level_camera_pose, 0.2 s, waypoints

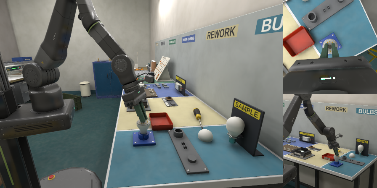R 2 267 546, 33 94 -14, -39 0 -92, 11. Camera 1169, -1 29 96, 100 2 0
R500567387533594486461500408011

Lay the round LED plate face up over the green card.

R501568386533593486461500408008
